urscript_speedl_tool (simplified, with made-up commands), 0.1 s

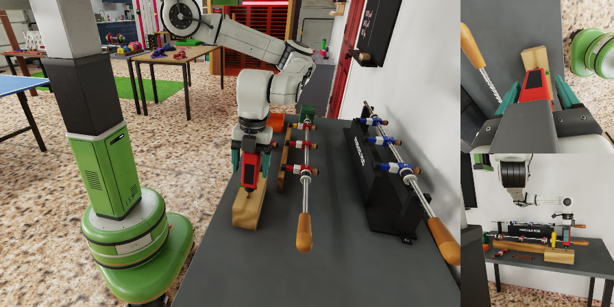R 55 380 569, 0 100 0, -96 0 29, 70. Base. Camera 1366, 0 50 86, 100 0 0

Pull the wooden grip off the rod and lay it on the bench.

speedl(in_tool([0.003, 0.007, -0.045, 0.00, 0.00, 0.00]), a=5)
rq_move(65)
set_base([0.000, 0.000, 0.00])
